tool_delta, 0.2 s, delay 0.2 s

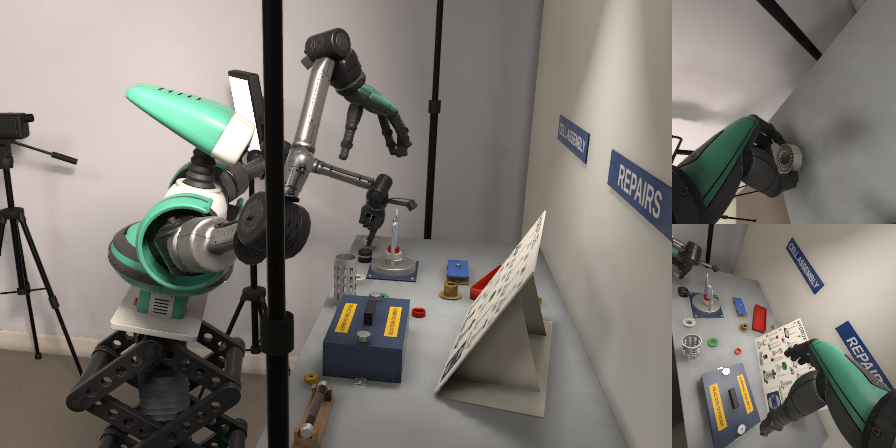R 68 206 1222, 0 100 -1, 86 0 51, 96, tips 15 -12 123, 21 106 124, 4 106 125, -13 107 122, -28 104 102. L 115 598 1911, -26 96 5, -17 0 -99, 25, tips 15 -20 124, 16 -74 125, 6 -45 65, -10 -42 57, -22 -41 52. Base. Camera 629, 0 28 96, 100 -1 0

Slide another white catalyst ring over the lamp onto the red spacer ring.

R500499500 L504501513500500500485t500493499i501506499m500500500r500500500l500500500 B500500500
